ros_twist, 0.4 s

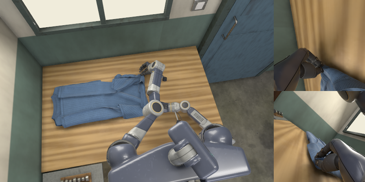R 362 5 32, 11 66 -75, 13 73 67, 0, tips 13 41 124, 22 53 127, 4 60 123, -12 56 120, -27 53 109. L 652 -6 32, 0 67 -74, -74 50 45, 0, tips 15 -44 125, 23 -54 127, 6 -46 125, -13 -47 122, -27 -49 110. Base. Camera 0 174 1314, 38 -8 -92, -17 -98 2

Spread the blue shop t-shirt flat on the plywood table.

right_twist: {linear: {x: -0.001, y: -0.004, z: 0.007}, angular: {x: 0.00, y: 0.00, z: 0.00}}
right_gripper: {position: 0.039}
right_thumb: {thumb_x: -0.012, thumb_y: -0.150, thumb_z: 0.052}
right_index: {index_x: 0.004, index_y: 0.116, index_z: 0.032}
right_middle: {middle_x: -0.001, middle_y: 0.053, middle_z: 0.012}
right_ring: {ring_x: -0.001, ring_y: 0.043, ring_z: 0.003}
right_little: {little_x: -0.002, little_y: 0.057, little_z: 0.000}
left_twist: {linear: {x: 0.000, y: -0.004, z: 0.007}, angular: {x: 0.00, y: 0.00, z: 0.00}}
left_gripper: {position: 0.036}
left_thumb: {thumb_x: -0.013, thumb_y: 0.157, thumb_z: 0.055}
left_index: {index_x: 0.009, index_y: -0.121, index_z: 0.031}
left_middle: {middle_x: -0.002, middle_y: -0.090, middle_z: 0.018}
left_ring: {ring_x: -0.001, ring_y: -0.062, ring_z: 0.000}
left_little: {little_x: -0.002, little_y: -0.057, little_z: 0.001}
cmd_vel: {linear: {x: 0.000, y: 0.000}, angular: {z: 0.000}}
